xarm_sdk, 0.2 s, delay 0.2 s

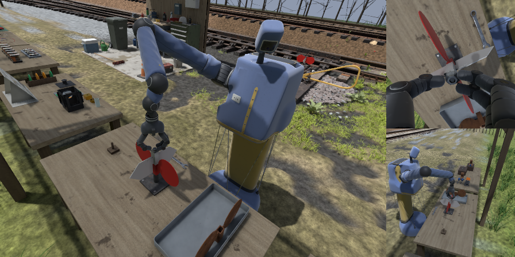R 726 -159 257, 0 0 -100, -86 52 0, 22, tips 0 -23 158, 15 22 160, -15 22 160. Base. Camera 1203 503 945, -63 -54 -56, -68 73 6
arm.set_servo_cartesian([725.7, -159.2, 257.0, 179.9, 0.0, -121.2])
arm.set_gripper_position(124)
arm.move_thumb(0.0, -22.9, 158.0)
arm.move_index(15.2, 21.9, 159.8)
arm.move_middle(-15.2, 21.7, 160.0)
base.move(0.0, 0.0, 0.0)

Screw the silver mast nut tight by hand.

arm.set_servo_cartesian([726.7, -156.7, 257.1, 180.0, -0.1, -74.6])
arm.set_gripper_position(125)
arm.move_thumb(0.0, -22.7, 158.1)
arm.move_index(15.2, 22.1, 159.7)
arm.move_middle(-15.2, 21.4, 159.8)
base.move(0.0, -0.1, 0.0)
